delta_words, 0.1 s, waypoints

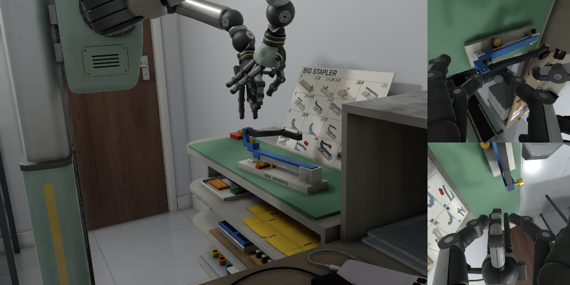R 133 181 1270, -21 93 30, -94 -11 -32, 29, tips 0 -24 145, 23 102 129, 0 23 147, -23 100 131. L 121 224 1311, 11 80 -60, 33 -59 -73, 12, tips 0 16 145, 23 -77 145, 0 -14 146, -23 -80 144. Base. Camera 1203, -2 25 97, 100 6 0

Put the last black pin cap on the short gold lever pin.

R right 0 tipaway 0 close 1t500500500i500500500m500500500r500503497 L right 1 up 9 near 23 tipaway 0 close 12t500490496i500499500m500515494r500500500 B500500500
